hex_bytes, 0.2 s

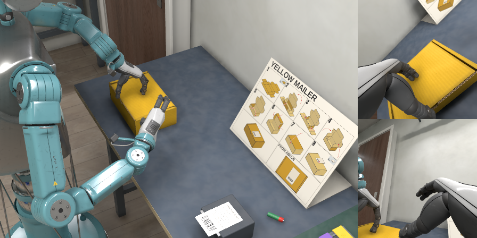R -87 1036 1217, -7 35 93, 63 -71 32, 82, tips 15 -1 125, 21 95 125, 4 95 126. L -177 1114 1400, -13 99 -10, -88 -16 -44, 82, tips 15 2 125, 21 -95 125, 4 -96 125. Base. Camera 1214, 0 66 75, 100 0 0

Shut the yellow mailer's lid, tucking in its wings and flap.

7168406EB8897697BA4417FF85480080178C8008007988008067FA7107FA7F88091378008008008008008007FB7F37FE800800800
